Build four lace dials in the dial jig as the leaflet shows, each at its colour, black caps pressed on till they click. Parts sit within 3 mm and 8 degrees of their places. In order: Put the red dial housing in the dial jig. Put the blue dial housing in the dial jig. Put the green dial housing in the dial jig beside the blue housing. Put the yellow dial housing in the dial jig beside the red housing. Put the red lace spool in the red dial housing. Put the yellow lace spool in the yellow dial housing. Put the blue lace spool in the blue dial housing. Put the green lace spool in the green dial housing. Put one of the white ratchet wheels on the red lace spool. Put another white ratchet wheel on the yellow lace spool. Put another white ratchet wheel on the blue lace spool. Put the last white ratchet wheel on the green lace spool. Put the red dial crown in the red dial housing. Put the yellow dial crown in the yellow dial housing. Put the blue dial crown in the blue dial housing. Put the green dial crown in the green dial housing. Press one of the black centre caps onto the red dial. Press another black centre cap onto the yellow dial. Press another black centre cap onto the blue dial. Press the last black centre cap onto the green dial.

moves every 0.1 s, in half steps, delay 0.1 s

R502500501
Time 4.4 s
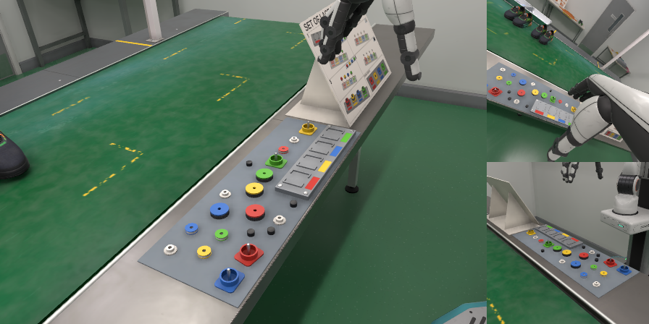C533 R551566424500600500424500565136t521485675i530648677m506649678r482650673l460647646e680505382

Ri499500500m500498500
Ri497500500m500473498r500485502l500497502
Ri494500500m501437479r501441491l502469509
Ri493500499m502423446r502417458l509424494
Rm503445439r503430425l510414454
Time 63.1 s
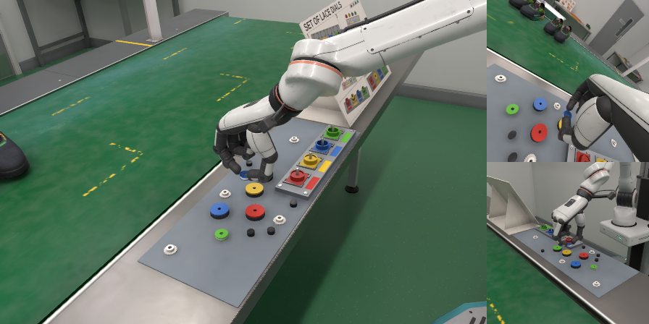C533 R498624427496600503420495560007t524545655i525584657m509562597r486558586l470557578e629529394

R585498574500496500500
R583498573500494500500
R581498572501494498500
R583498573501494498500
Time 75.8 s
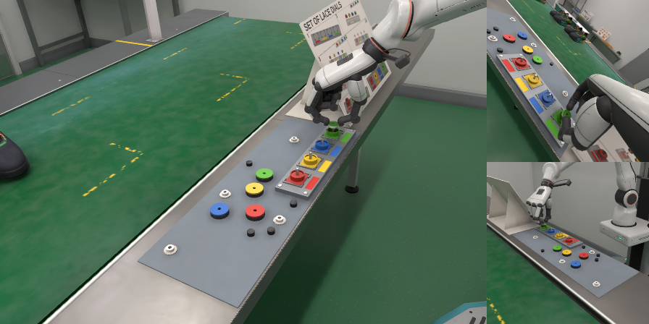C533 R548629480496600500401496512007t524545655i526584657m509562597r486558587l470557578e645526408

R503514499
R503510499
R501506498
hold
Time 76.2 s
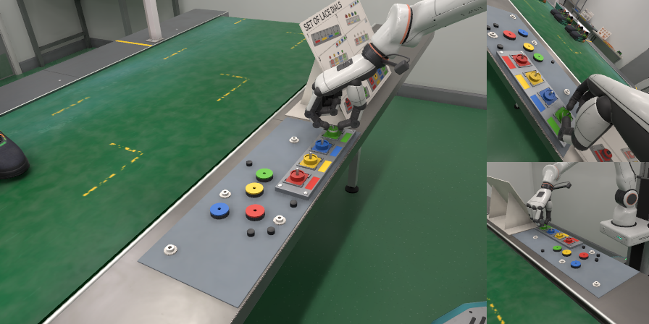C533 R548631481496600500401496512007t525545655i526584657m509562597r486558587l470557578e645527408

hold
hold
Rt500501499i500499499
R501496498t500499500i500499500
R501494498i500501500
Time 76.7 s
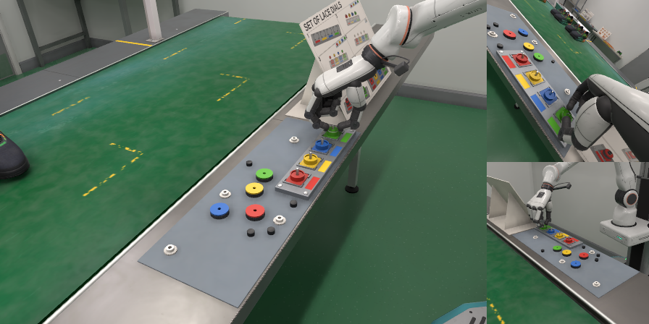C533 R548632480496600500401496512008t524544655i525584657m509562597r486558587l470557578e644527408

R501490498t500498500i500502500
R494478494t500497500i499504500
R482468485500504500500i499506500m500500503r500500503l500499502
R457468464500510500500t500499500m500499505r500498504
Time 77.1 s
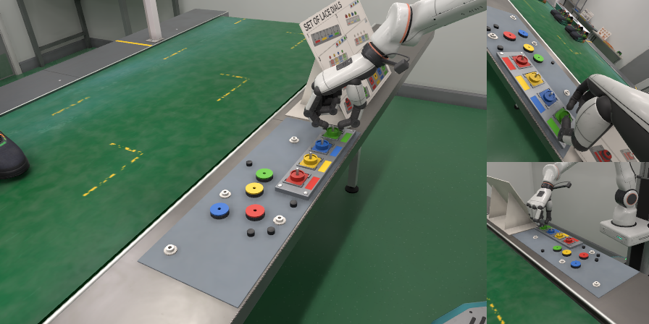C533 R547630480496600500401496512010t524542655i525586657m509562597r486558587l470557578e645526407

R432476445500512500500m500498505r500498504l500499502
R419486434502512501500t500501500m500500503r500500503l500500502
R415492428502514501500m499500503r500500503l500500502
R417496429500514500500l501500502
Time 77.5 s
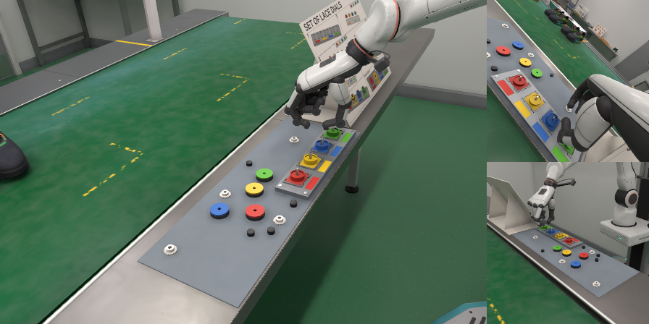C533 R532625467496600501402496522013t524542655i525591657m509561603r486557591l469556582e642526402

R417496429499514502500m500501502r500500502l501500502
R414498430501514503500l501500502
R417496429501514503500
R415498428499516502500
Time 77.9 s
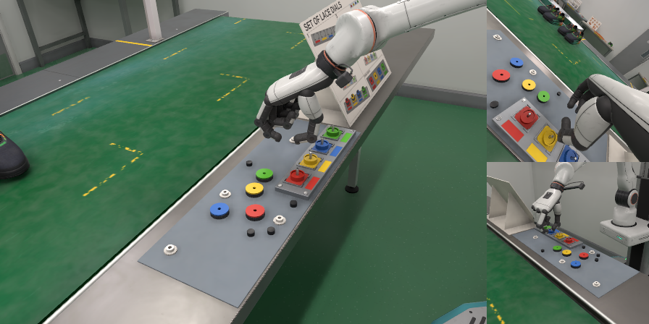C533 R514624452497600501405497532013t524542655i525591657m509562605r486557594l470556584e634528400

R416498431499516502500
R415502428499514502500
R420506432499514502500
R423518435499514502500
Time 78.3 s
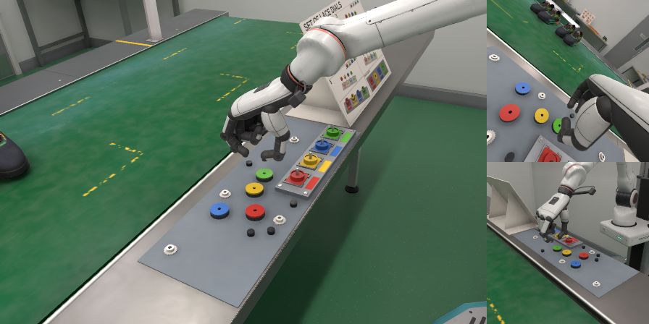C533 R495625437498600501410497543013t524542655i525591657m509562605r486557594l470556584e622532398

R432532445501512503500
R456542462501510503500
R481542481499506502500
R497524497
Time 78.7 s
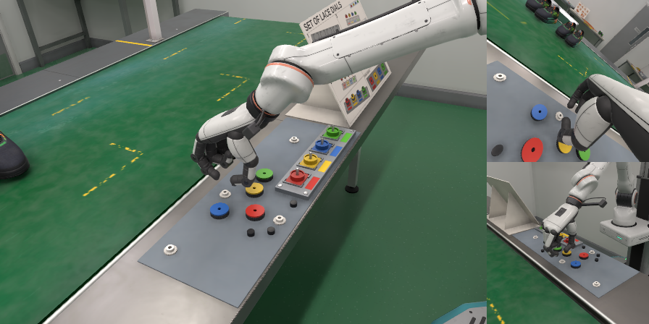C533 R482633426498600502414497551013t524542655i525591657m509562605r486557594l470556584e612538396

hold
hold
hold
hold
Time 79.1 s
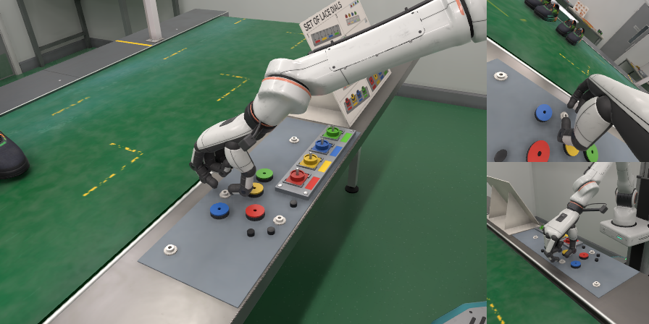C533 R482635426497600502414497551013t524542655i525591657m509562605r486557594l470556584e612538396

hold
hold
R504498501
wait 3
R502504501t500505500i500495500
R502508501
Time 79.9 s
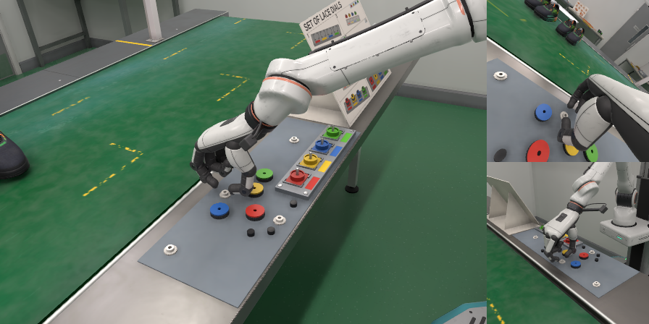C533 R482635426497600502414497551013t524542655i525591657m509562605r486557594l470556584e612538396

R502508501i501494500
R502504501t500502500i501494499
Rt500502500i501494500
Rt500502500i500495500
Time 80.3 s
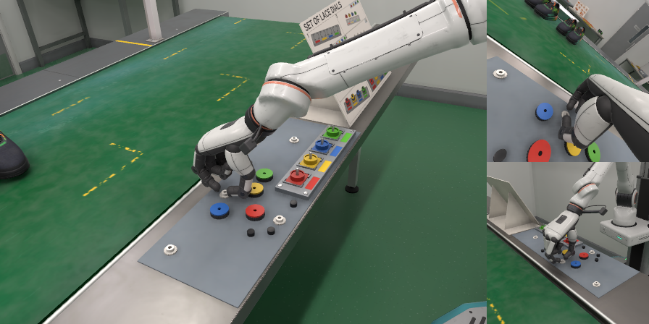C533 R482637426498600502414497551004t524547655i526583657m509562605r486557594l470556584e611539397

Rt500503500i500495500
Rt500504500i501495500
Rt500504500i501494500
Rt500500499i500499499
